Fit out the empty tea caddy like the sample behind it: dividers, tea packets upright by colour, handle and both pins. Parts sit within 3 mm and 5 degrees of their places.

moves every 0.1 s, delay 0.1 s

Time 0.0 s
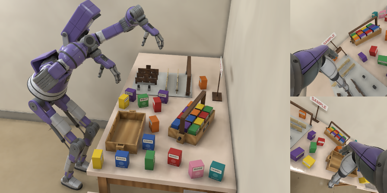C532 R454703623500600500593500463096t515488623i521606624m504606625r487607622e382685583 L513690701500600500407500537096t515512623i521394624m504394625r487393622e472680772

hold
R500497500 L500497500e502502498
R499491500e508502500 L499490500e506504493
R499483500e512501500 L499482500e507501490
R500477500500500500500e511493501 L500477500500500499500e505494489
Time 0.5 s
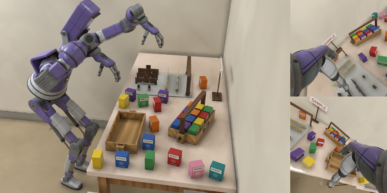C532 R454700624500600500593500463096t515488623i521606624m504606625r487607622e383685583 L512686701500600500407500537096t515512623i521394624m504394625r487393622e473680771

R500471500e510487503 L500472501e504489487
R499472501e509486503 L499472500e503488487
R500475500e506485503 L499475500e502486489
R501478500e503484502 L500477500e501485491
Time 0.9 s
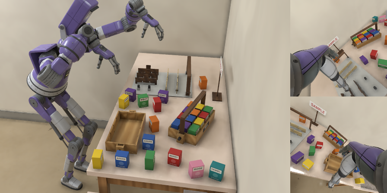C532 R453687624500600500593500463096t515488623i521606624m504606625r487607622e388679584 L512673701501600500407501537096t515512623i521394624m504394625r487393622e475675765

R500479500e502483502 L501478500e500486491
R500481500e501485502 L501482500e500488492
R501487500e502489501 L501488499e501493492
R501496500e502497501 L501497499500500501500e501502491
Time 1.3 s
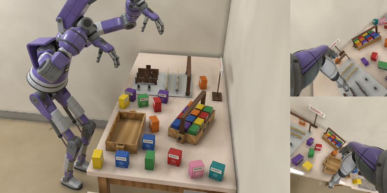C532 R454680624500600500593500463096t515488623i521606624m504606625r487607622e388673585 L513666701501600500407501537096t515512623i521394624m504394625r487393622e475670762

R501500499 Le501504495
hold
L500502501
hold
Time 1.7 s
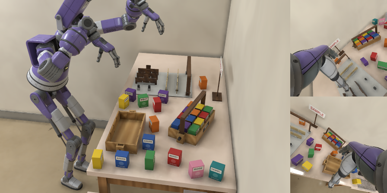C532 R454680623500600500593500463096t515488623i521606624m504606625r487607622e389673585 L513666701500600500407500537096t515512623i521394624m504394625r487393622e475671760

hold
L495505509501502500500e498502513
L489514520501504500500e494505533
L484521531500505500500e487505552
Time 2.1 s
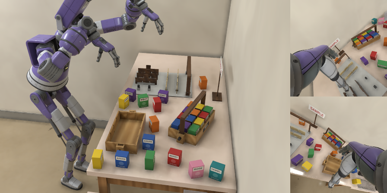C532 R454680623500600500593500463096t515488623i521606624m504606625r487607622e389673586 L511667703500600501408500539096t515512623i521394624m504394625r487393622e475672762

L480525537499506500500e480505560
L478527540499508501500e474506560
L477529540500508501500e470512556
R500500500 L477529540500508501500
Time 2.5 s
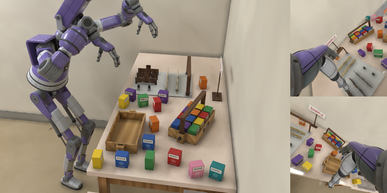C532 R454679623500600500593500463096t515488623i521606624m504606625r487607622e389673586 L503679719500600500412500547096t515512623i521394624m504394625r487393622e467674785

L478528540500508501500
L478528541500507501500
L478528541500507501500
L478528540500508500500
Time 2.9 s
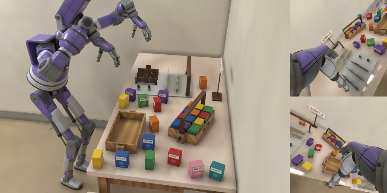C532 R454680624500600500593500463096t515488623i521606624m504606625r487607622e389673585 L493691736500600500418500557096t515512623i521394624m504394625r487393622e450680807

L478528539500508500500
L478527539500507501500
L478527539500507501500
L482523534500506500500
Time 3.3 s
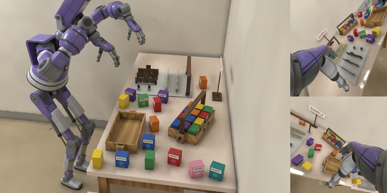C532 R454679623500600500593500463096t515488623i521606624m504606625r487607622e389673585 L482705755500600501426500567096t515512623i521394624m504394625r487393622e415673824

L487517525500504500500
L493510514
L498504505500501501500
hold
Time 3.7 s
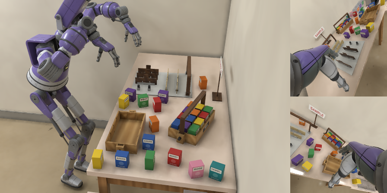C532 R454679623500600500593500463096t515488623i521606624m504606625r487607622e389673586 L479709762500600500428500570096t515512623i521394624m504394625r487393622e405671826

hold
hold
B502500507
B507501520
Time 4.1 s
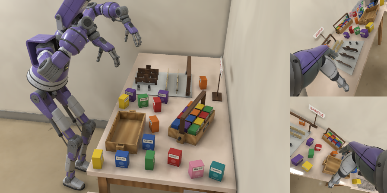C532 R454679624500600500593500463096t515488623i521606624m504606625r487607622e389673586 L479709762500600500429500570096t515512623i521394624m504394625r487393622e405671826

B514501536
B519502550
B523502561
B525503567
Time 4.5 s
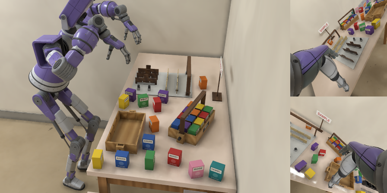C532 R470680633500600500597500475096t515488623i521606624m504606625r487607622e406673587 L478709774500600500421500561096t515512623i521394624m504394625r487393622e399671828

B525503570
B524503567
B521502558
B518502547
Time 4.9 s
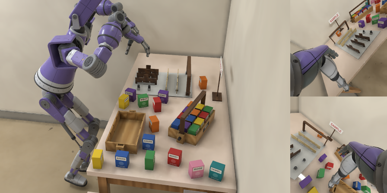C532 R496680656500600500600500497096t515488623i521606624m504606625r487607622e448673598 L472710795500600500409500542096t515512623i521394624m504394625r487393622e381671829

B512501533
B506501518
hold
hold
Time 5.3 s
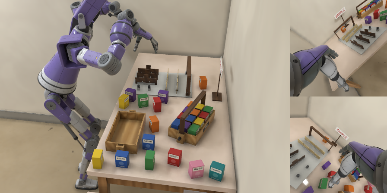C532 R503680664500600500600500504096t515488623i521606624m504606625r487607622e458673603 L470710801500600500407500536096t515512623i521394624m504394625r487393622e377671829

hold
hold
hold
hold
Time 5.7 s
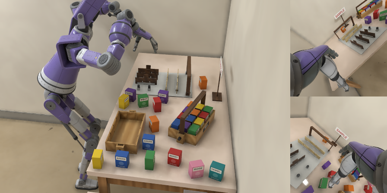C532 R502679663500600500600500503096t515488623i521606624m504606625r487607622e458673603 L470709800500600500407500536096t515512623i521394624m504394625r487393622e377671829

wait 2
Ri501500500r500489501
Ri502500500m501500500r500458494
Rm502500500r502436467
Ri502500500m502500500r503448447
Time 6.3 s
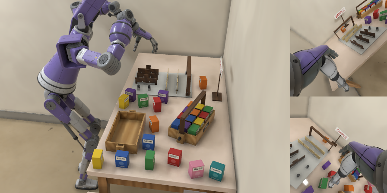C532 R502679664500600500600500503096t515488623i522605624m504606625r487579621e458673603 L470709800500600500407500536096t515512623i521394624m504394625r487393622e377671829

Rr502476456
Rr501496478
Rr500499493
Rr500500495
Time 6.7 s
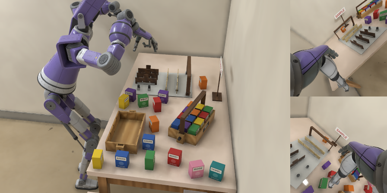C532 R502679664500600500600500503096t515488623i524605624m506606625r490540571e458673603 L470709800500600500407500536096t515512623i521394624m504394625r487393622e377671829

R500500501
R500501503502500500500
R500503508505500501500
R500505513507500502500e501501501
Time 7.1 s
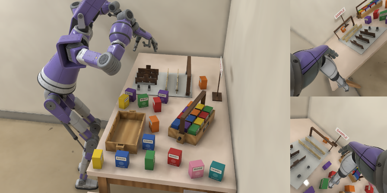C532 R502680665500600502600500503096t515488623i524605624m506606625r490540567e458673603 L470709800500600500407500536096t515512623i521394624m504394625r487393622e377671829

R501507519510500504500e501502500
R500508524514501505500e501501501
R498509529517502507500e502504501
R496508533520502508500e502506501
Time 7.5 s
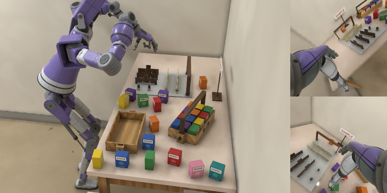C532 R502683674494598519600506503096t515488623i524605624m506606625r490540566e458674603 L470710800500600500407500536096t515512623i521394624m504394625r487393622e377671829

R495508537524503511500e502506502
R493507541526505514500e502507501
R492504542528506518500e503508502
R490500544531508522500e503509502
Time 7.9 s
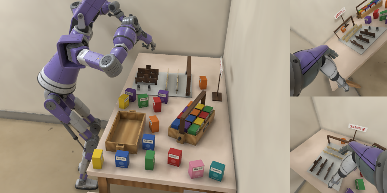C532 R499685692479583552597523502096t515488623i524605624m506606625r490540566e460676604 L470709800500600500407500536096t515512623i521394624m504394625r487393622e377671829

R490497544533510526500e503510503
R491492542534512531500e502509502
R494488538534513535500e502510502
R499485534535515540500e502512502
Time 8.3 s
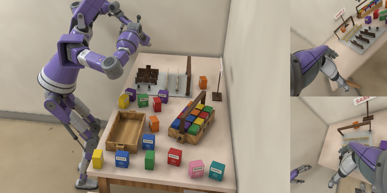C532 R494681712465536586580559508096t515488623i524605624m506606625r490540566e461680605 L470709800500600500407500536096t515512623i521394624m504394625r487393622e377671829

R505483530535516545500e503513503
R512483523535517550500e502513502
R521486515534517552500e502513503
R529490508535518556500e502514504
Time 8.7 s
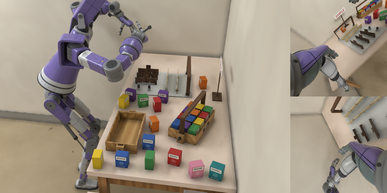C532 R498671724487469594531589533096t515488623i524605624m506606625r490540566e463684607 L470710800500600500407500536096t515512623i521394624m504394625r487393622e377671829

R537497502535518559500e502514504
R543505496535518560500
R549512490536519560500
R553518487537519560500
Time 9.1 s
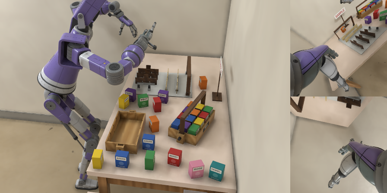C532 R521671722561446558471552580096t515488623i524605624m506606625r490540566e464691610 L470709800500600500407500536096t515512623i521394624m504394625r487393622e377671829

R554520488538519557500
R553516492536520552500e516499521
R547509499531519545500e520488527
R538502507526517538500e521484531
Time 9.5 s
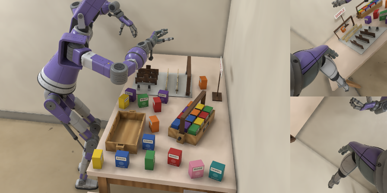C532 R542679717597486519479488597096t515488623i524605624m506606625r490540566e468693616 L470709800500600500407500536096t515512623i521394624m504394625r487393622e377671829

R530499513523514534500e520481533
R522499517520513533500
R515502518519513534500e515477533
R508509516519514535500e512477532
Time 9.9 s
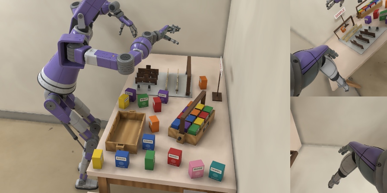C532 R555682722594535501516455588096t515488623i524605624m506606625r490540566e477686629 L470709800500600500407500536096t515512623i521394624m504394625r487393622e377671829

R503517511518516535500e508478527
R498523507518519535500e506479525
R493527502517523534500e504481522
R490527497515525532500e503484520
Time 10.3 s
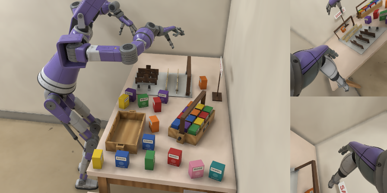C532 R554692726563578496561454564096t515488623i524605624m506606625r490540566e481677641 L470709800500600500407500536096t515512623i521394624m504394625r487393622e377671829

R488526494513526529500e502487518
R487522492511525524500e501488514
R488519491509525521500e500489512
R489516491507523517500e500491511
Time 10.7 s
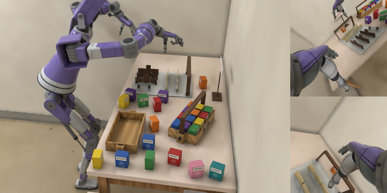C532 R547704723525597496593477527096t515488623i524605624m506606625r490540566e481671649 L470710800500600500407500536096t515512623i521394624m504394625r487393622e377671829

R489512492505520514500e500492510
R490509493504517511500e500495507
R492506494503514508500e500497505
R494505495501510506500e500496505
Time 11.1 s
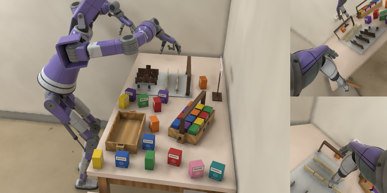C532 R542709720505600500600495497096t515488623i524605624m506606625r490540566e481668652 L470710800500600500407500536096t515512623i521394624m504394625r487393622e377671829

R496503497500507504500e499496503
R498502499500504502500
hold
hold
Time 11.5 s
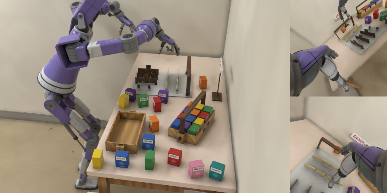C532 R540710719500600500599500488096t515488623i524605624m506606625r490540566e481666654 L470709800500600500407500536096t515512623i521394624m504394625r487393622e377671829

hold
R500515499t500503501i500494501m500497500
R500532499t500508501i500488501m500491500
R500546499t500512501i500486501m500488500
R500551500t500511501i500488500m500488500e502523498
